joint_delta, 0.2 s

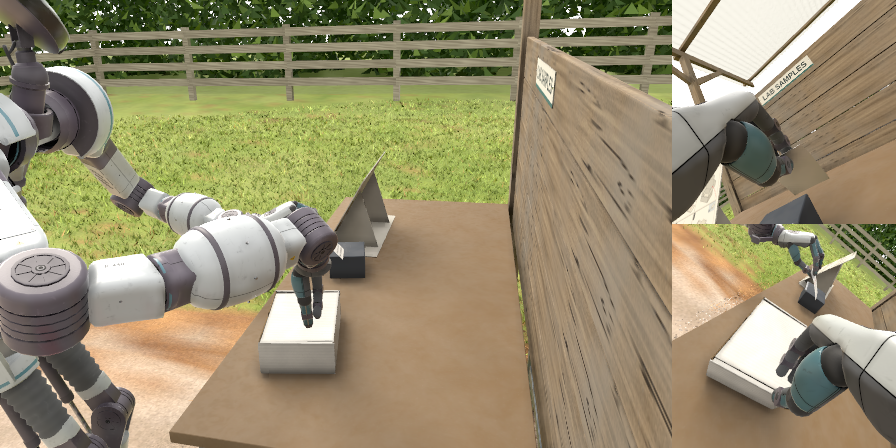R joints 81 48 -72 94 100 -65 -52, 679 -151 159, 0 -2 -100, 2 100 -2, 18, tips 22 39 153, 30 78 155, 6 77 155. L joints 9 48 -20 118 -63 -34 102, 661 315 168, 86 0 -51, -51 1 -86, 0, tips 22 -50 152, 30 -66 154, 6 -67 154. Torso joints 518. Base. Camera 798 -1221 758, -5 94 -34, 100 4 -3

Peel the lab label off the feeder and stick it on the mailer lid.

R500500500501500500500499t500500500i500500500m500500500 L535454440528518460418500t501493498i500506498m500503499 B500500500
